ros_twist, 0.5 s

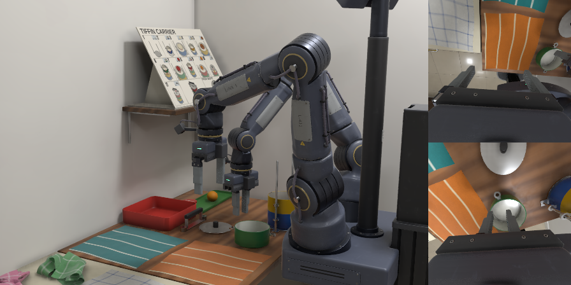R 362 -7 104, 0 0 -100, -32 -95 0, 28. L 339 236 247, 0 0 -100, 0 -100 0, 110. Base. Camera -339 1480 625, 46 -87 -18, -88 -47 1

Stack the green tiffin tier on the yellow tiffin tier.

right_twist: {linear: {x: -0.064, y: 0.071, z: -0.038}, angular: {x: 0.01, y: 0.00, z: 0.59}}
right_gripper: {position: 0.028}
left_twist: {linear: {x: 0.000, y: 0.000, z: 0.000}, angular: {x: 0.00, y: 0.00, z: 0.00}}
left_gripper: {position: 0.110}
cmd_vel: {linear: {x: 0.000, y: 0.000}, angular: {z: 0.000}}
